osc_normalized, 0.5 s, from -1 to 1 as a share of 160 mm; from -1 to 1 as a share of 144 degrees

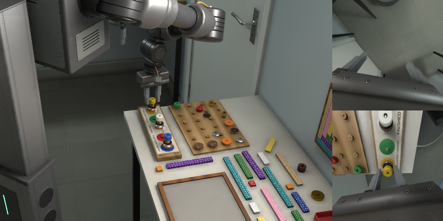R 446 -136 75, 0 0 -100, -81 58 0, 33. L 633 172 170, 0 0 -100, 0 100 0, 110. Camera -801 -832 1010, 73 37 -57, 48 -88 3

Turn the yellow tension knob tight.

[0.003, -0.002, 0.001, 0.000, 0.000, 0.394, 0.41, 0.000, 0.001, 0.000, 0.000, 0.000, 0.000, -1.00]
